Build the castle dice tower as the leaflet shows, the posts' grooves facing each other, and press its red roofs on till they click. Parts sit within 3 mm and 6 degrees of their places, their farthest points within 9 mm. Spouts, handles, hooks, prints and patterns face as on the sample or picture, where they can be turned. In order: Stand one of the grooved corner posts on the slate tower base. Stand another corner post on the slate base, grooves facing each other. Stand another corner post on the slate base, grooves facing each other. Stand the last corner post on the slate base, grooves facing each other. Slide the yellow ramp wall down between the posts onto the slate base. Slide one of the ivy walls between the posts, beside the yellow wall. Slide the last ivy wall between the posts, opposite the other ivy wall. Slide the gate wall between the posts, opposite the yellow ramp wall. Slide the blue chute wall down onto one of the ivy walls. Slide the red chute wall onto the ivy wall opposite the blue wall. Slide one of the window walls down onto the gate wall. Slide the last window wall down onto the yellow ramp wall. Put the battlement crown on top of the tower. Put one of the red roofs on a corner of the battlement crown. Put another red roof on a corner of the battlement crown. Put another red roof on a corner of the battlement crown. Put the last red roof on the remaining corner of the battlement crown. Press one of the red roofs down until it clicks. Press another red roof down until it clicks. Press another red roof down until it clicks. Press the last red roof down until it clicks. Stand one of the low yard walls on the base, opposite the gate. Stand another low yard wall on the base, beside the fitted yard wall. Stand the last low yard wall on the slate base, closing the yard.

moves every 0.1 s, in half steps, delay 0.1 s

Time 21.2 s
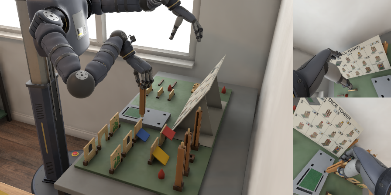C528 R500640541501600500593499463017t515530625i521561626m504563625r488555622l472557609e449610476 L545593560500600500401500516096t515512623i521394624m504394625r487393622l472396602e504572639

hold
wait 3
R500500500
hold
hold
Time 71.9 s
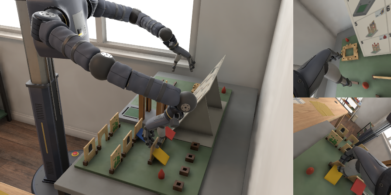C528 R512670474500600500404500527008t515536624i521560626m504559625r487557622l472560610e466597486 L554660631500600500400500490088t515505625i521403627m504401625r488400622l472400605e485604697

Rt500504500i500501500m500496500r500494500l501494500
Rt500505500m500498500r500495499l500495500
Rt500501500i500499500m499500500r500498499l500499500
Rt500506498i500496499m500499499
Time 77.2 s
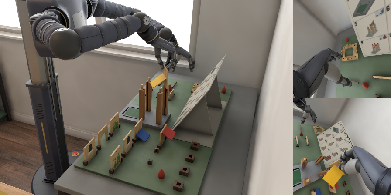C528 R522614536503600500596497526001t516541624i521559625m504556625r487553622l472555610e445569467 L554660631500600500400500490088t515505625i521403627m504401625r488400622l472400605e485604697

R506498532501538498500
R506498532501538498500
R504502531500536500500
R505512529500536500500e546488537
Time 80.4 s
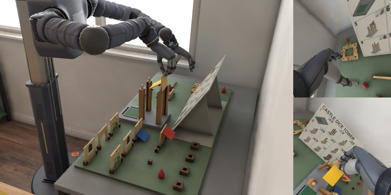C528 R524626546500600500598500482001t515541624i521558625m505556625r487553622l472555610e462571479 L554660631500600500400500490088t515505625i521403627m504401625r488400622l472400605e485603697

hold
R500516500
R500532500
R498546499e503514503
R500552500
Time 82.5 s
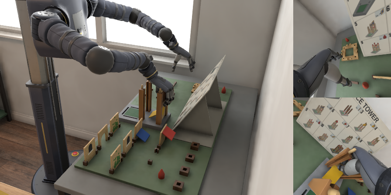C528 R524664546499600499598501481008t515537624i521562625m505559625r487556622l472558610e465590483 L554660631500600500400500490088t515505625i521403627m504401625r488400622l472400605e485603697

Rt500495500i500499500r500506500l500506500
Ri500499500m500501500
hold
hold
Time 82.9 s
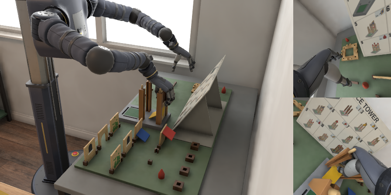C528 R524664546499600499598501481015t515532624i521562625m505562625r487563621l472565610e465590483 L554660631500600500400500490088t515505625i521403627m504401625r488400622l472400605e485603697

Rr500500499
hold
R500500500
hold
R500498500 L500498500
R500486500 L500486500
R500470500 L500470500
R500448500 L498450499
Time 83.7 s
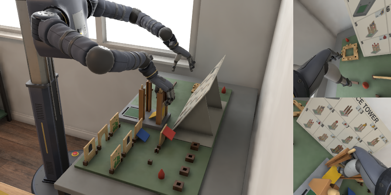C528 R524661546499600499598501481015t515532624i521562625m505562625r487563621l472565610e465588482 L554657631500600499400500490088t515505625i521403627m504401625r488400622l472400605e485602697

R500430500e497460490 L498432499
R498422499e499454496 L500424500
R498420499e498456495 L500424500
R500424500 L500426500
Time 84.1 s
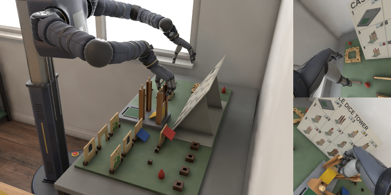C528 R524644546499600498598500481015t515532624i521562625m505562625r487563621l472565610e464579480 L554641631500600499401500490088t515505625i521403627m504401625r488400622l472400605e486596698

R500430500 L500432500
R500448500 L500450500
R500470500 L500470500
R500486500 L500486500
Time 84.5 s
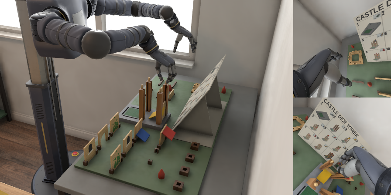C528 R524633546499600499598500481015t515532624i521562625m505562625r487563621l472565610e463574480 L554630631500600499401500490088t515505625i521403627m504401625r488400622l472400605e487592698

hold
hold
hold
B500500497
B500500487
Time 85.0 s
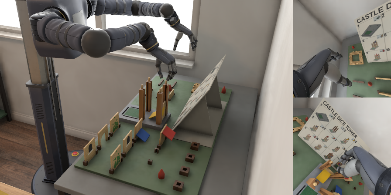C528 R524632546499600498598501481015t515532624i521562625m505562625r487563621l472565610e463574480 L554629631500600499400500490088t515505625i521403627m504401625r488400622l472400605e488592698

B500500472
R499500496 L499500496 B500500457
L501498492 B500500446
R498500495 B500500438
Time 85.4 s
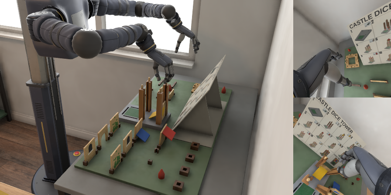C528 R517632531499600498595501469015t515532624i521562625m505562625r487563621l472565610e448574472 L557629611500600499400500502088t515505625i521403627m504401625r488400622l472400605e499592686

R499500497 B500500432
R498500499500502500500 L498500499 B500500429
B500500429
B500500432
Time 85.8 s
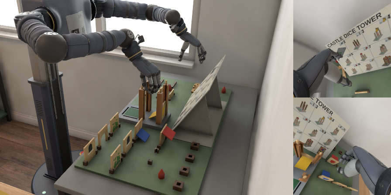C528 R502632509498600499587501451015t515532624i521562625m505562625r487563621l472565610e420574464 L557629580500600500402500521088t515505625i521403627m504401625r488400622l472400605e516592661

B500500438
B500500447
R501498503 L501500504 B500500458
B500500471
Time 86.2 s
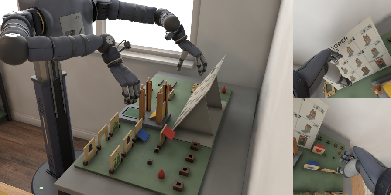C528 R485632491498600499577501436015t515532624i521562625m505562625r487563621l472565610e398574462 L551629551500600500408500538088t515505625i521403627m504401625r488400622l472400605e526592640

R503500503 L502500505 B500500486
R503500503500498500500 L502500505
R503500503 L502500505500500500500
hold
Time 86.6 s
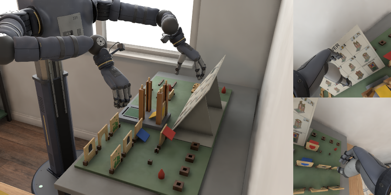C528 R481632488498600499575501434015t515532624i521562625m505562625r487563621l472565610e394574462 L550629546500600500409500542088t515505625i521403627m504401625r488400622l472400605e527592637

hold
hold
R497514490500494500500 L508492509500496500500
R496530482500486500500 L518484521500492500500
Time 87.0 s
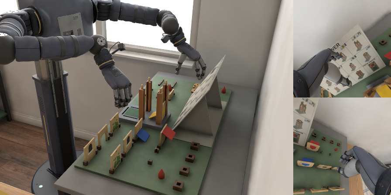C528 R481633487498600499576501436015t515532624i521562625m505562625r487563621l472565610e394575462 L551629547500600500409500541088t515505625i521403627m504401625r488400622l472400605e526592638

R494550468501478498500 L531472538500488500500
R492566457501470498500 L542462550500484500500
R490576450501466498500 L549456559500480500500
R490578450501466498500e459526496 L554458563500480500500
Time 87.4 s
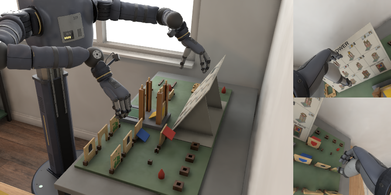C528 R480645480499600500587501450015t515532624i521562625m505562625r487563621l472565610e385581460 L558622556500600500405500532088t515505625i521403627m504401625r488400622l472400605e526589644

R490576454501468498500e471522498 L554472563500480500500
R493570459501472498500e481520500 L546490556500482500500
R495554473501482498500e496516501 L529508533502488501500
R498532487501492498500e502508501 L513516513
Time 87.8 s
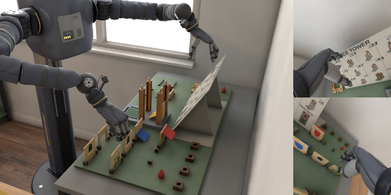C528 R478661470500600500596500471015t515532624i521562625m505562625r487563621l472565610e381585460 L568617569500600499402500518088t515505625i521403627m504401625r488400622l472400605e525587651

R498516495500496500500e502506501 L501514503
Re502502501
hold
hold
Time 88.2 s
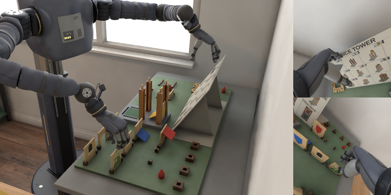C528 R478664469500600500596500474015t515532624i521562625m505562625r487563621l472565610e381586460 L569620570500600500401500517088t515505625i521403627m504401625r488400622l472400605e525587651

hold
R500514500
R498526499
R498528499500502500500
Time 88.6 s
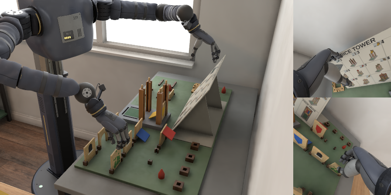C528 R478667469500600500596500474015t515532624i521562625m505562625r487563621l472565610e381588460 L569620570500600500401500517088t515505625i521403627m504401625r488400622l472400605e525587651

R500522500
R499514502
R500504500
hold
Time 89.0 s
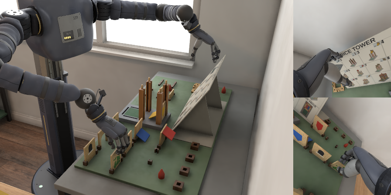C528 R478670469500600500596500473015t515532624i521562625m505562625r487563621l472565610e382590460 L569620570500600500401500517088t515505625i521403627m504401625r488400622l472400605e525587651

Rt500504500i500496500m499497500r500496500l500495500
Rm499496500l500494500
Rt500504500i500495500m500496500r500496500l500494500
Rt500504500i500495500m500496500r500496500l500494499
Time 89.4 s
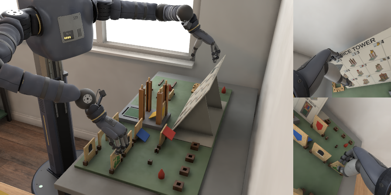C528 R478670469500600500596500473008t515536624i521558625m504559625r487559621l472559610e382590460 L569620569500600500401500517088t515505625i521403627m504401625r488400622l472400605e525587651

Rt500504500i500495500m500496500r500496500l500494500
Rt499502500m500496500r500495500
Rt500499500i500500499m500495501r500495500
Rt500502499i500498499m500498500r500495500l501498500
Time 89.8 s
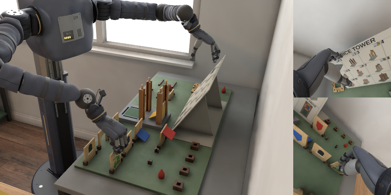C528 R478670469500600500596500473004t515536625i521556625m504554626r487553621l472553610e382590460 L569620570500600500401500517088t515505625i521403627m504401625r488400622l472400605e525587651

Rt500508498i500495499m500500499r500496500l500498499
Rt501514496i500493498m500500498
Rt501517494i499491497m501498498r501498499l500499500
Rr501497499
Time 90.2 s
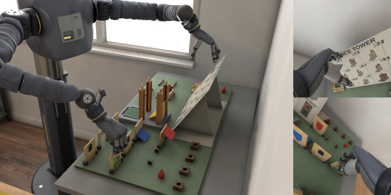C528 R478670469500600500596500473001t516538624i520555626m504554625r487552622l472551609e382590460 L569620570500600500401500517088t515505625i521403627m504401625r488400622l472400605e525587651

Rm500497499
Rt501515495
Rr501496498
R500498500
R500484500
R500464500
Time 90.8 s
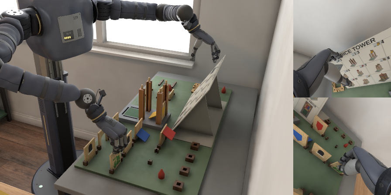C528 R478669469500600500596500473001t515538625i520555626m504554625r488551622l472551609e382589460 L569620569500600500401499517088t515505625i521403627m504401625r488400622l472400605e525587651

R501440503500498500500
R501422509500496500500
R509414522500488500500e495452496
R516416539500478500500i500490496r500499499e507452498
